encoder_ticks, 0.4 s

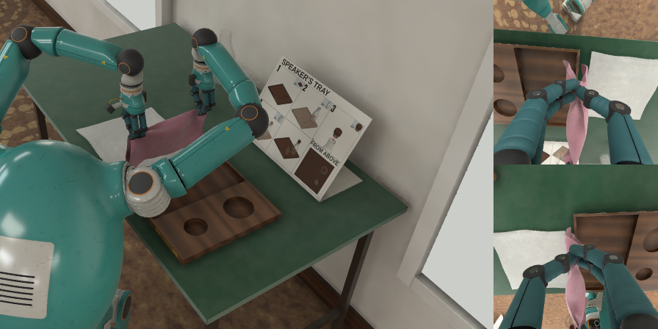R joints -34 132 93 91 -67 105 -3, 490 -301 191, 0 0 -100, -71 -70 0, 0, tips 0 -5 142, 12 -1 142, -12 8 145. L joints 160 26 -79 94 -55 88 147, 323 -135 189, 0 0 -100, 71 71 0, 0, tips 0 8 143, 12 -4 145, -12 -8 145. Torso joints 276. Base. Camera -954 -539 1208, 77 4 -64, 13 -99 9
1666,3545,3106,3088,1282,3239,2016,0,0,-5,142,12,-1,142,-12,8,145,3863,2344,1151,3112,1421,3051,3719,0,0,8,143,12,-4,145,-12,-8,145,276,0,0,2048

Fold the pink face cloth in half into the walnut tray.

1658,3525,3095,3118,1279,3219,2023,0,0,12,132,12,-8,138,-12,-10,137,3855,2335,1144,3124,1410,3034,3726,0,0,-11,132,12,12,137,-12,7,138,276,0,0,2048
